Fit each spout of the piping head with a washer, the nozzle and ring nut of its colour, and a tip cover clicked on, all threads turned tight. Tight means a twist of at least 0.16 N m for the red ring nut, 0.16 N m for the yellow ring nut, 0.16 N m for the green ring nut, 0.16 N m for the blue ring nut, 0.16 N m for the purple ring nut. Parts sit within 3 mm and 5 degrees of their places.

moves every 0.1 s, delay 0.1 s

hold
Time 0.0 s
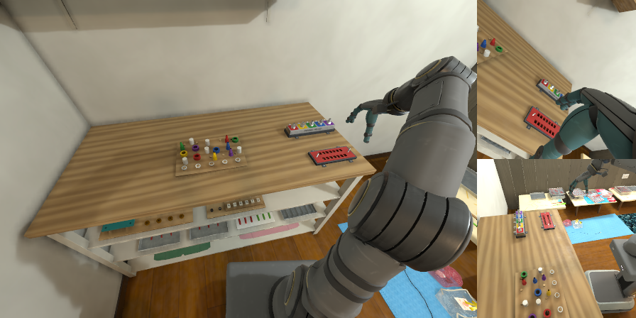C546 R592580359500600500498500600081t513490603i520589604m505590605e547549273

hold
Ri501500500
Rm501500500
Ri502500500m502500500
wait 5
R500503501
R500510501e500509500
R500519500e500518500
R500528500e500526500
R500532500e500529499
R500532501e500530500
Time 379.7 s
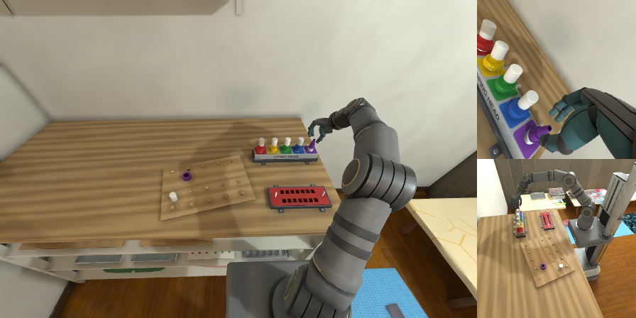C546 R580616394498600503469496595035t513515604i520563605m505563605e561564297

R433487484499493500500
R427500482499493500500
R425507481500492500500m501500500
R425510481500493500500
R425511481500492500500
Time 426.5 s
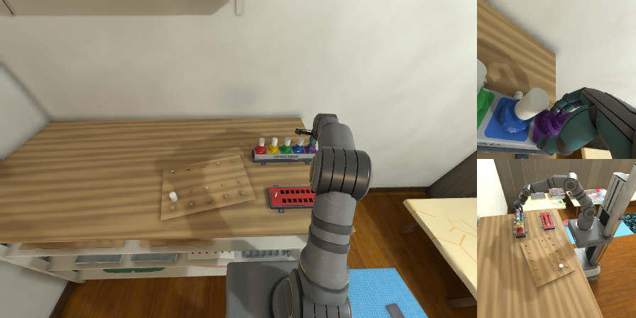C546 R581631394500600498539502592039t513513605i520565605m505565605e545562300

R502495502502431501500
R502496502502431502500t500503500i500497500m501497500
R502496501502432503500t500505500i500495500m501495500
R502497500502435503500t500505500i500495500
R503498499501451502500t500501500i500495500m500495500
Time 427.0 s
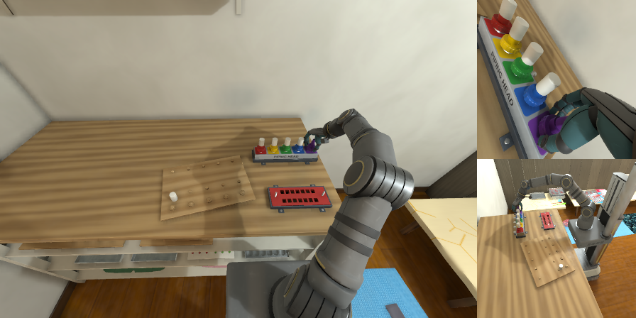C546 R581630395501600499452502588034t513515605i520562605m506561605e566570300

R503500499501470502500i500495500m500495500
R501501499500486501500i500495500m500495500
Rt499502500i499499500m500499500
Rt500509498i499497499m500497498
Rt500516496i499493498m499493497
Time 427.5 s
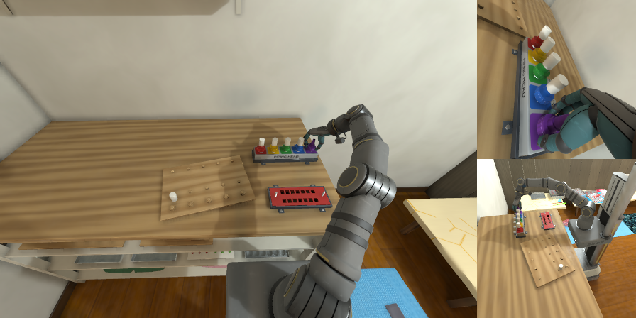C546 R581630394500600500425500566030t513516605i520558606m506558606e572583307

R501500499500502500500t501521494i499490497m499490496
R500500500500518500500t501516496i499491498m499491497
R500500500500537500500t500512498i499493499m500493498
R500500500500554500500
R501500499500563500500t502515497i498493498m500493498
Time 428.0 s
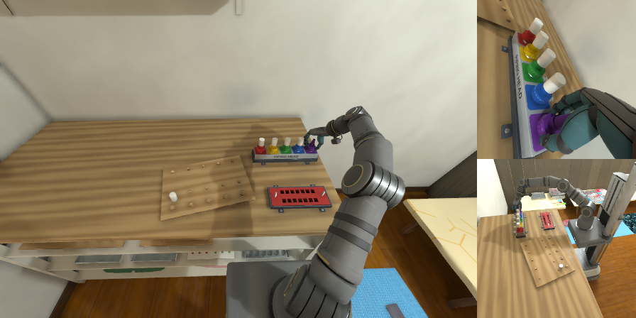C546 R581630395500600500440500580027t511518604i521557605m505557605e571579305

R501500499500567500500t506518496m500492497
R501501498500569500500t509519495i498491497m500491497
R500500498500570500500t512518496
R500500500500498500500t513517496i498489497
Rt514515497m499491497
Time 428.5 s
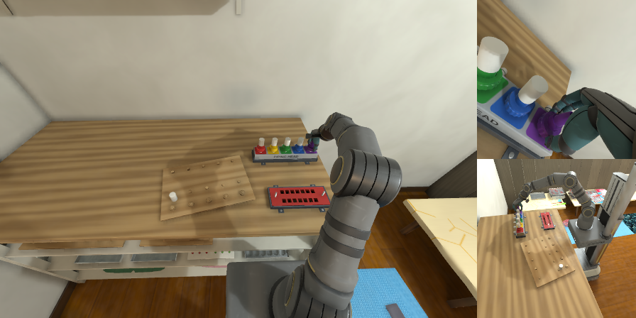C546 R582631394500600498522502598024t505522603i521559605m506557605e555563298

Rt515514497i498488497
R498498501
hold
Rt508514496m500496498
R493499500501497501500t503507499i499494499m500498499
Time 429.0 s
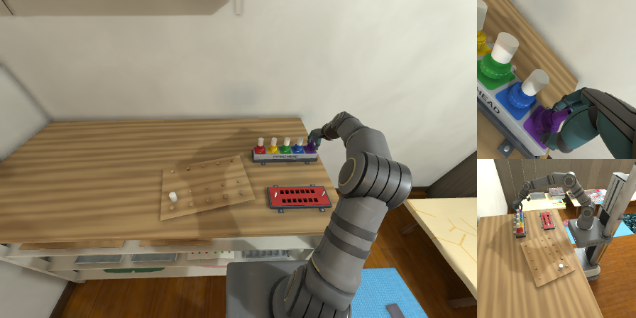C546 R582631394501600499495501600024t512520604i520559606m505554604e560565298

R491499500502497501500t499500500i500501500m500501500
R490499500502496501500t499499500m500501500
R491500500501495501500t501499500i500502500m500502500
R494500500500482500500t502499500i500502500m500501500
R496500500500464500500t502498500i500504500m500502500
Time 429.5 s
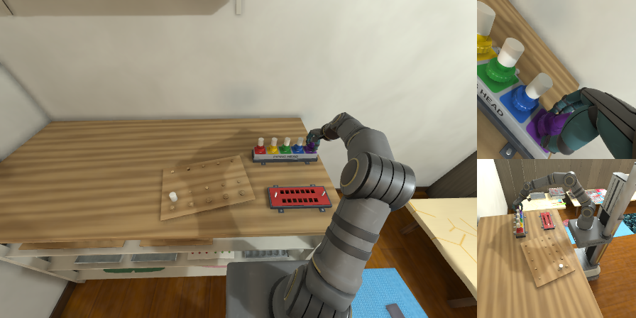C546 R581631394500600501491499600031t510517604i520561606m504559605e560564297

R499500500500461500500t502496500m501505500
R501499500501470501500t502496500m501507500
R501499500m501505500
Rt501502500i500497499m500499500
Rt500506500i500493499m500495500
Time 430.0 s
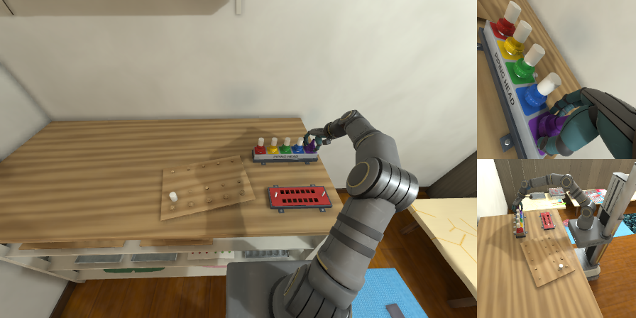C546 R580630394500600501456499590040t513513604i520565606m505565605e568570299

R500500500500500500500i500494500
Rt500505500i500496500m500495500
Rt500499500i500496500m500495500
Ri500495500m500497500
Ri500495500m500500499
Rt500503500i499500500m500498499
Rt500511498i499498499m500495498
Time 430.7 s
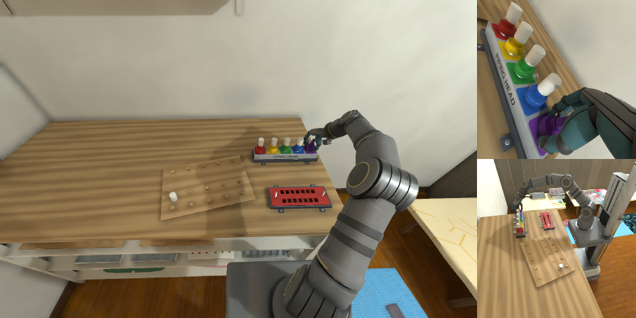C546 R580631394499600501455499590031t513514605i520556606m505559605e568571299

Rt501516497i499495498m500492498
hold
Ri499493498
Rt501514497m500492498
Rt501515497
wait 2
R502500501499504500500t501516496m499491497
R504501501499509499500i499493498
R504501501499513499500t501517496
R504500500500515499500t502518496i499492498
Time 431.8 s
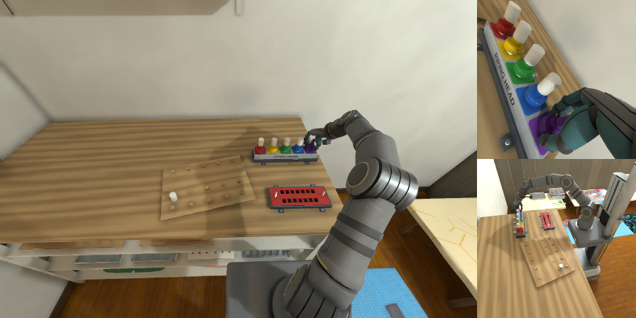C546 R580631394500600500458500591027t513517604i520556605m505558605e568570300

R504500501500515500500t502519496i499491498m500490497
R503500500500516500500
R503500500500516500500t504519495
R503500500500516500500
R503500500500516499500
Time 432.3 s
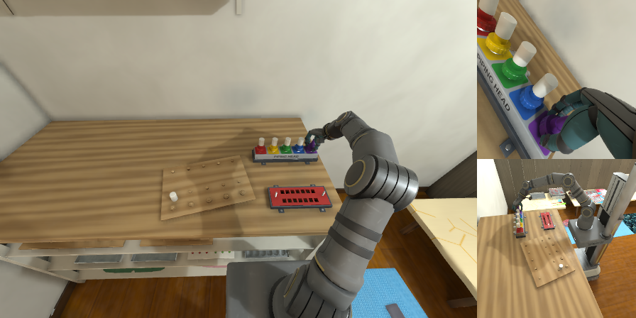C546 R581631395500600500476500597026t511518604i521555605m506558606e565567298

R503500500500515499500
R503500500500513499500
R504500500500511500500
R504500500500508500500t506518496i497493498m499488496
R505500500500507500500
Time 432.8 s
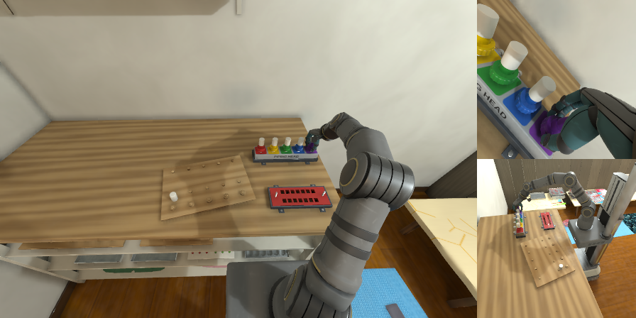C546 R580631395500600500493500600025t511519604i521554605m506559606e561564297

R505500500500506500500
R501500500500499500500
Rt507518495
hold
hold
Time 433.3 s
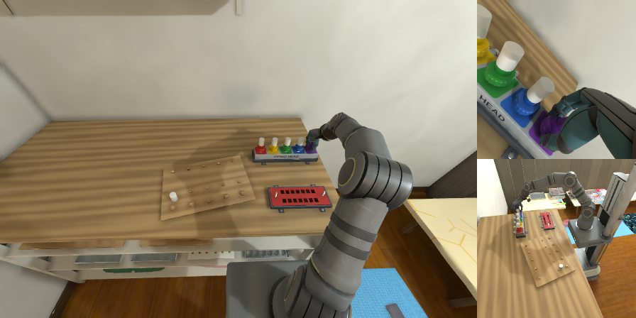C546 R580631395500600500496500600026t511518604i520555605m506559606e560564297

hold
Rt504512497i499495498m499492497
R501500500500500500500t501503500i500499500m500498500
R501499500500499500500t500499500i500501500m500501500
R501498500t500499500i500501500m500501500
R501491500t500498500i500502500m500502500
R500482500t500501500i499500500m500500499
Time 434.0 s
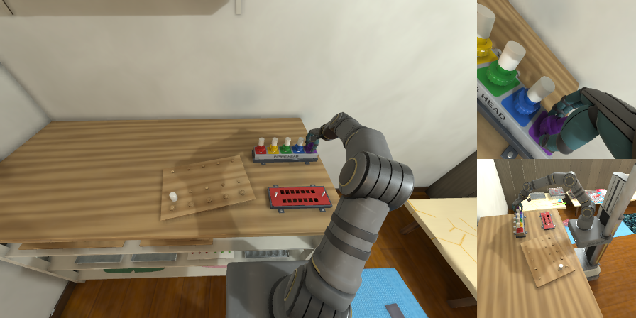C546 R580630395500600500494500600029t512516604i520557605m506560606e560564297

R500468500t500498500i500501500m500502500
R496458498500499500500i500501500m500501500
R482454493500498500500t500500499i500504500
R465456486500497500500t500502500
R448470478500496500500m499500499
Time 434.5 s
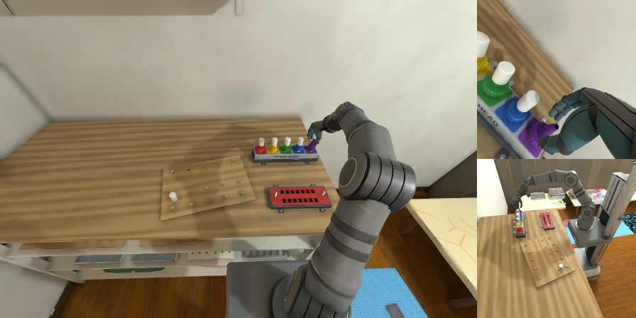C546 R579619394500600501493499600033t512515604i520559605m506562606e558562295

R437485474500495500500
R431498471499494500500
R429505470499493500500
R429508470499493500500m500499500
R429509469500493500500
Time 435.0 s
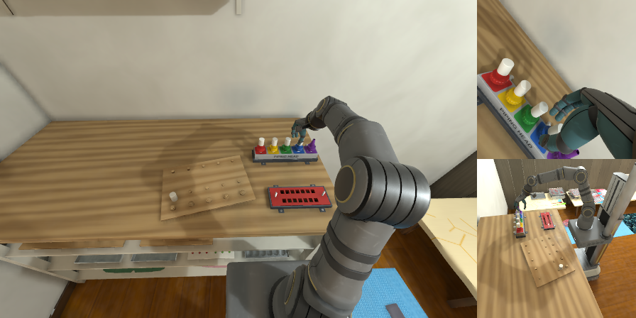C546 R557613385500600500487500599032t512517604i520561605m505562605e548553284

R428509470500494500500
R428509469500494501500
R428509470499493501500
R429509470499493501500
R429509470499493500500
